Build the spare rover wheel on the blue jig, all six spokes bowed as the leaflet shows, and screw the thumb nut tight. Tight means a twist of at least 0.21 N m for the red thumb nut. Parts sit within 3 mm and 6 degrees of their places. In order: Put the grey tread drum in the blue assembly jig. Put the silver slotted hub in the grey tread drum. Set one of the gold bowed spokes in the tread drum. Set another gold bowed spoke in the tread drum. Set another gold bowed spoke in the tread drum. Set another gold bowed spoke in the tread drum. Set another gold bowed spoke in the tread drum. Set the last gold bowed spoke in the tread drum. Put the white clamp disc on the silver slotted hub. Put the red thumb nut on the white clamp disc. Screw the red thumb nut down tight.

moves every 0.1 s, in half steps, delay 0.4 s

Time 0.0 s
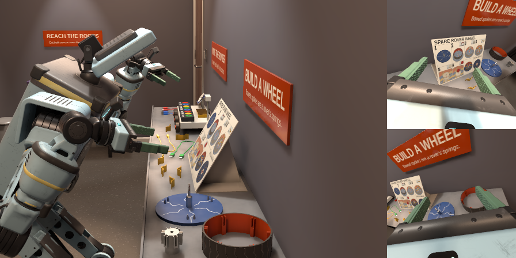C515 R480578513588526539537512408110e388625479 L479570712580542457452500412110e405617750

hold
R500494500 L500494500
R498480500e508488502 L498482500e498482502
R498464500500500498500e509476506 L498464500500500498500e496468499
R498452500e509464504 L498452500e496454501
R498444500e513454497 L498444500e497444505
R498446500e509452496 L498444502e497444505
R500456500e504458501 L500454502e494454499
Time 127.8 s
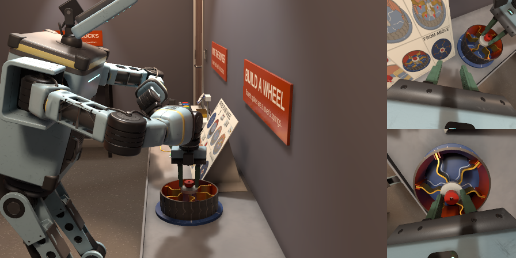C515 R497634572501600501596499528041e458569505 L488618627554571454436500424044e453570728

R500500500500392500500
R500500502500390500500e502486500
R500500500500390500500
R500498500500390500500
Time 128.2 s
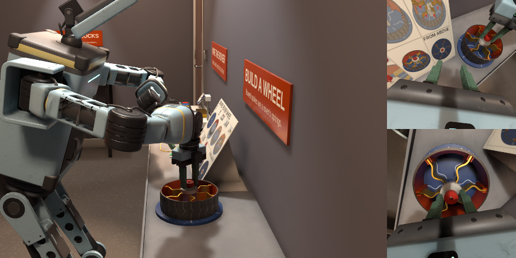C515 R497634572501600501545499589041e459567505 L488618627554571454436500424044e453570728

R498502500500392500500
R500500500500400498500
R500500500500436500500
R500498500500476500500
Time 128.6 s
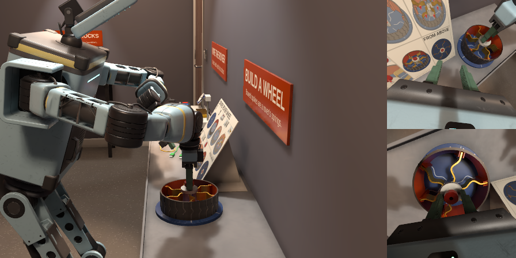C515 R497634572500600501475500597041e459565505 L488618627554570454436500424044e453570728

hold
R502500500500502500460
hold
R500500500500500500500
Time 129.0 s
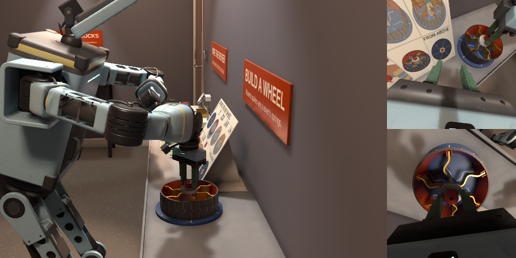C515 R497634572500600501425500566041e460564505 L488618627554571454436500424044e453570728

hold
R500500500500508500500
R500500500500546500500e500496500
R500500500500588500500
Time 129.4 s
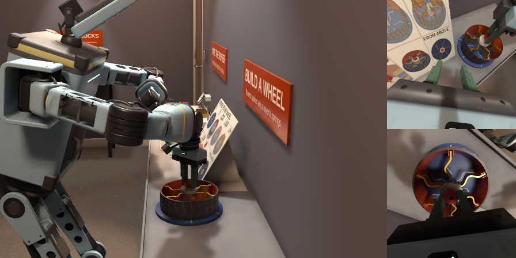C515 R497634572500600501425500566030e460564505 L488618627554571454436500424044e453570728

R500500500500606500500
R500500500500610500500
R498500500500610500500
R498500500500610500500
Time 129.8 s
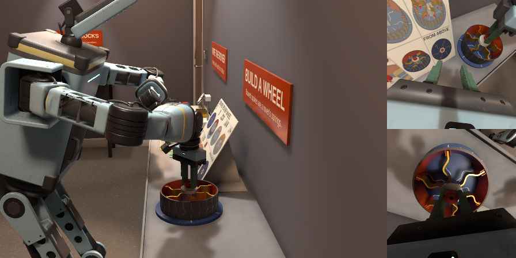C515 R497634572501600501443500582030e459564505 L488618627554570454436500424044e453570728

R498500500500610502500
R500500500500610502500
R500500500500610500500e500504500
R500500502500610500500
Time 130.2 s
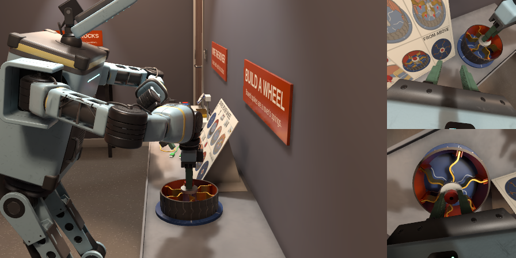C515 R497634572501600501521499598030e459566505 L488618627554571454436500424044e453570728

R500500502500610500500
R500500502500610500500
R500500500500610500500
R500500500500610500500
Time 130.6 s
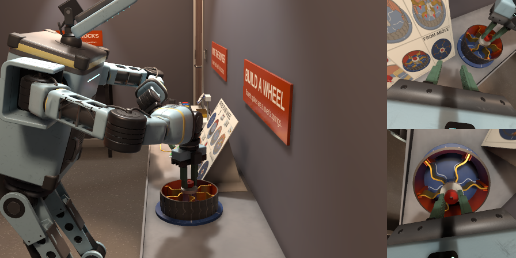C515 R497634572501600501591499541030e459568505 L488618627554571454436500424044e453570728

R500500500500610500500 L500500500
R502500500500610500500e500508502
R502502500500610502500
R502502500502610500500
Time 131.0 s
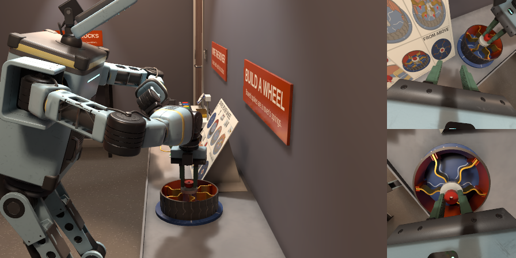C515 R497634572501600501596499470030e458571505 L488618627554571454436500424044e453570728

R502502500502610500500
R502502500500612500500
R502502498500612500500
R502502498500610500500e498508502
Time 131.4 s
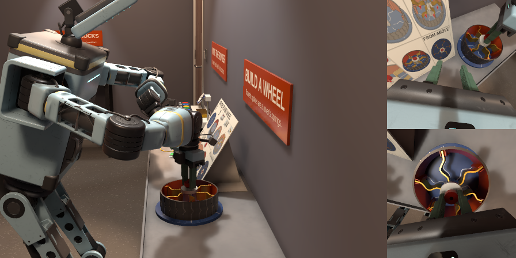C515 R497634572501600500533500406030e457573505 L488618627554571454436500424044e453570728

R502502498500610500500
R502502498500610500500
R500502498500610500500
R500502498500610500500
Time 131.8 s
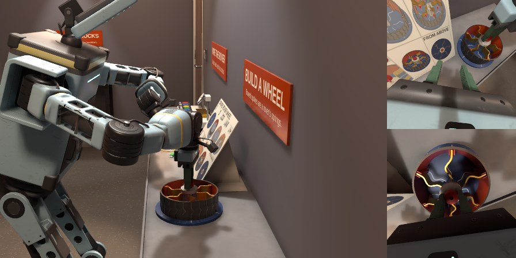C515 R497634573501600501462501407030e457576505 L488618627554571454436500424044e453570728

R501502496500610500500
R501502496500604500500
R501502496500566500500
hold
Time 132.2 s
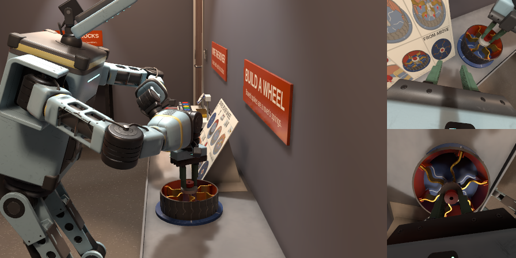C515 R497634573501600501403501475029e456580506 L488618627554571454436500424044e453570728

hold
hold
R500500500500500500500
hold
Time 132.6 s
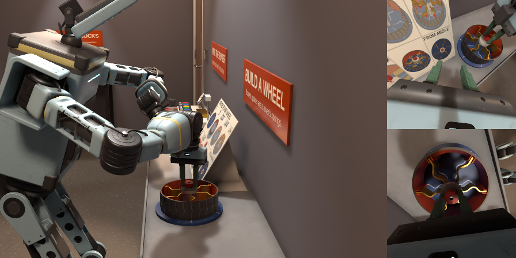C515 R497634573501600501403501524029e455582506 L488618627554571454436500424044e453570728

hold
hold
R500500500500500500500
hold
hold
hold
R500500500500500500511
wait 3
R500500500500490500500
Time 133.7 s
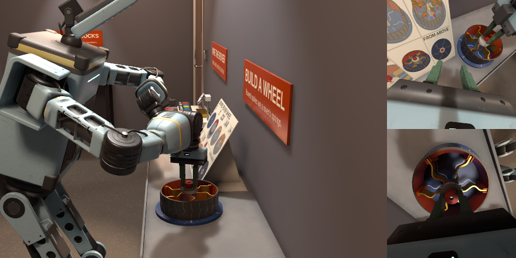C515 R497634573501600501403501525029e455582507 L488618627554571454436500424044e453570728

R500500498500450500500
R500502498500410500500
R500502498500392500500
R500500500500390500500
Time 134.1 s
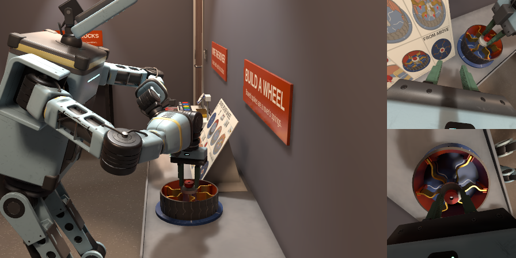C515 R497634573501600501402501522040e455582507 L488618627554571454436500424044e453570728

R500500500500392500500
R500498500500392500500e505480495
R500498500500390500500
R500500500500390500500
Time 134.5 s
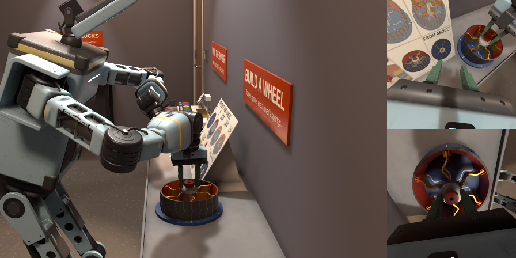C515 R497635572501600501413501450040e456579506 L488618627554571454436500424044e453570728

R500500500500392500500
R500500500502392500500
R500500500502390498500e503482497
R500500500500390498500
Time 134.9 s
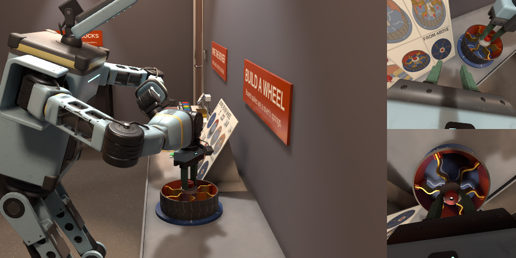C515 R497635572500600500468501405040e457576506 L488618627554571454436500424044e453570728

R500498500500392500500
R500500500500392500500
R500500500500390500500
R500500500500390500500
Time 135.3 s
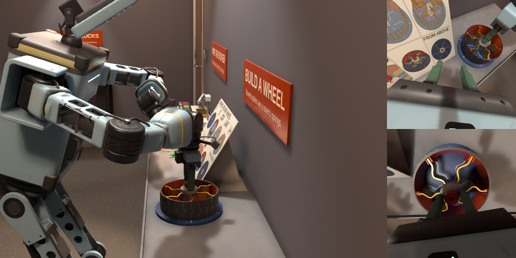C515 R497635572501600501547500412040e457573505 L488618627554570454436500424044e453570728

R500500500500392500500
R500500500500392500500e502484498
R500500500502390500500
R500500500500390500500
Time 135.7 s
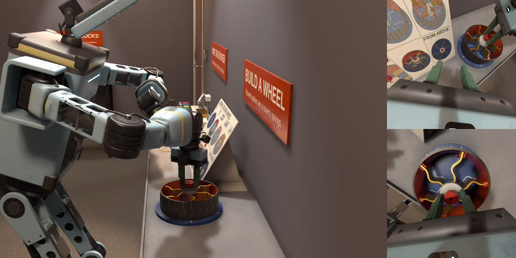C515 R497635572501600500599499485040e458571505 L488618627554571454436500424044e453570728

R500500500500392500500
R500498502500392500500
R500500500500390500500e502486500
R500500500500390500500
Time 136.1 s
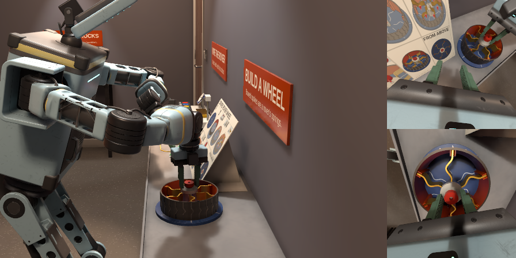C515 R497635572500600501584499554040e459568505 L488618627554571454436500424044e453570728

R502500500500392500500
R500502500500392500500
R500500500500390500500
R500500500500400500500
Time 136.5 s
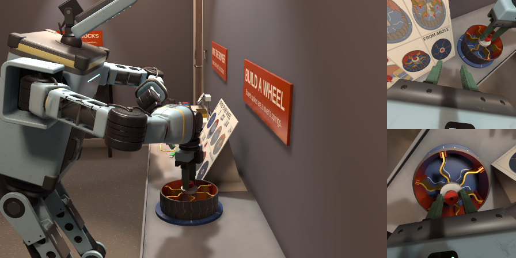C515 R497635572501600500518500598040e459566505 L488618627554570454436500424044e453569728

R500500500500440500500
hold
hold
R500500500500500500460
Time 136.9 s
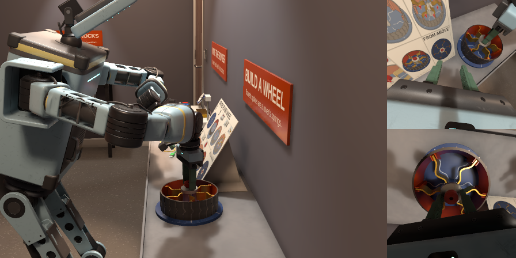C515 R497635572501600500441500581040e459565506 L488618627554571454436500424044e453570728

hold
hold
hold
R500500500502512500500e500494498
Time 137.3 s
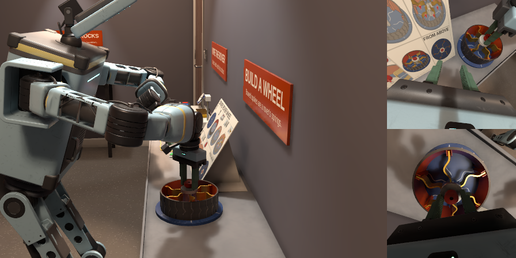C515 R497635572501600500428500569040e459564506 L488618627554571454436500424044e453570728

R500500500500552500500
R500500500500590500500
R500500500500606500500
R500500500500608500500
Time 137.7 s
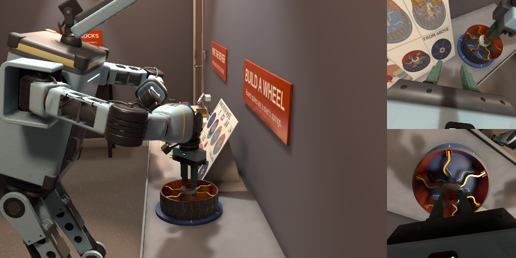C515 R497635572501600501430500572031e460564505 L488618627554571454436500424044e453570728

R500500500500608500500
R500500500500610500500
R500500500500610500500
R500500500500610500500e500504500
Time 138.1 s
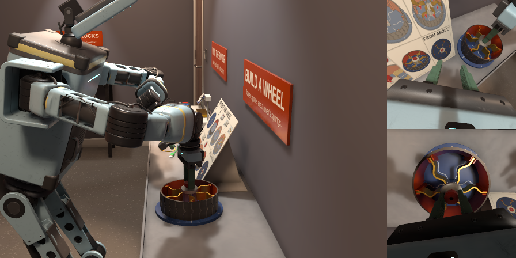C515 R497635572501600501486500599031e459566505 L488618627554571454436500424044e453570728

R500500502500610500500
R500500502500610500500
R500500502502608500500
R500500502502608500500
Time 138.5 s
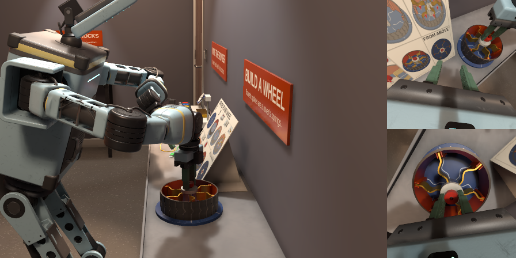C515 R497635572501600500571499570031e459568505 L488618627554571454436500424044e453570728

R500500500500610500500
R500500500500610500500
R502500500500610500500
R502500500500610500500e500506502
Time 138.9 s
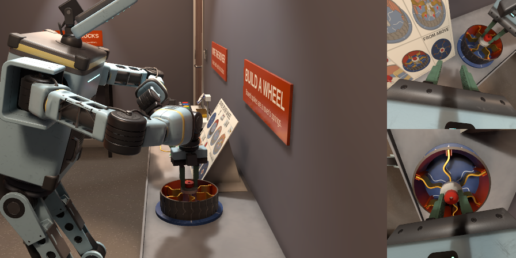C515 R497635572501600501600499496031e458570505 L488618627554571454436500424044e453570728

R502500500502610500500
R502500500500610500500
R502500500500610500500
R502500500502610500500
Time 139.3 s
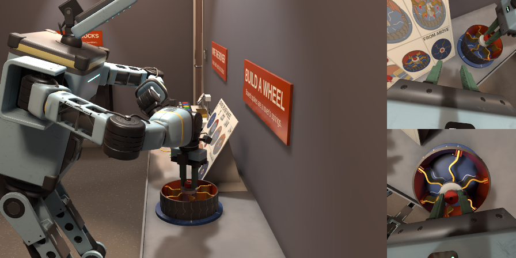C515 R497635572501600500572500431031e457573505 L488618627554571454436500424044e453570728

R502500498500608500500
R502500498500608500500
R502500498500610500500
R502500498500610500500e496510501
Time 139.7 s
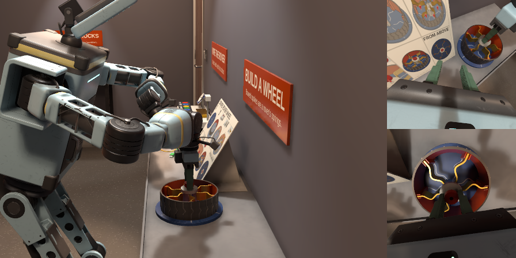C515 R497635572501600500498500400031e457576505 L488618627554571454436500424044e453570728

R500500498500610500500
R500502498500610500500
R500502498500610500500
R500502498500600500500
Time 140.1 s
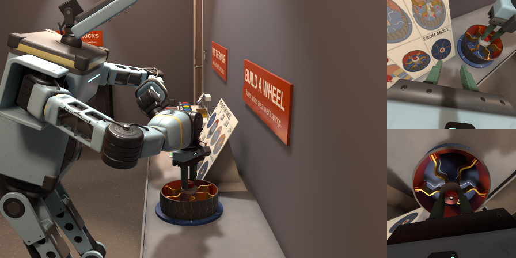C515 R497635573501600500426501433031e456579506 L488618627554571454436500424044e453570728

R500502498500560500500
hold
hold
R500502498500500500510
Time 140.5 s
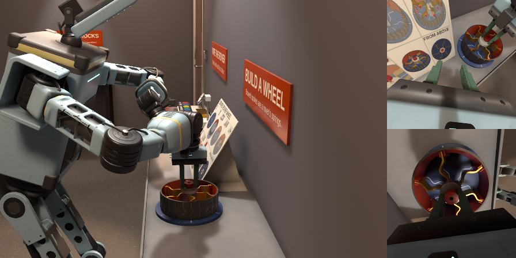C515 R497635573501600501401501517031e455582507 L488618627554571454436500424044e453570728

hold
hold
hold
R500498500
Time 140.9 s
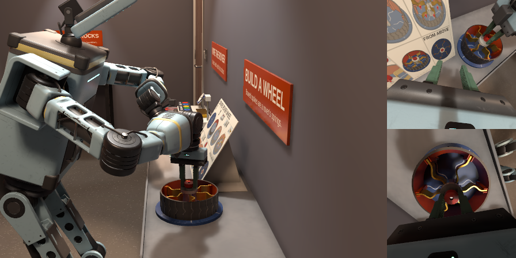C515 R497635573501600501403501525033e455583507 L488618627554571454436500424044e453570728

R500498500500470500500
R500500500500426500500e505482495
R500500500500400500500
R500500500500392500500
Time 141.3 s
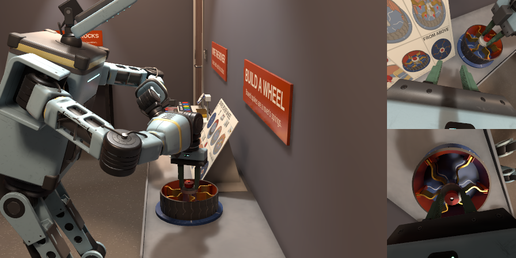C515 R497635572501600501403500523041e455583507 L488618627554571454436500424044e453570728

R500500502502390500500
R500500500500392500500
R500498500500392500500
R500500500500390500500
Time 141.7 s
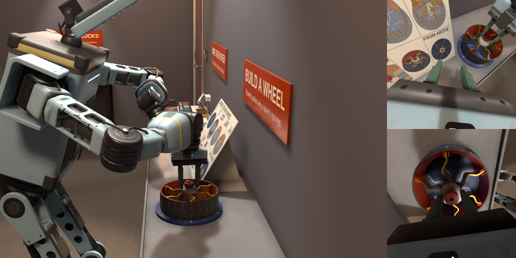C515 R497635572501600500408501460041e456579506 L488618627554571454436500424044e453570728

R500500500500390500500e505480495
R500500500500392500500
R500500500502392500500
R500500500502390500500
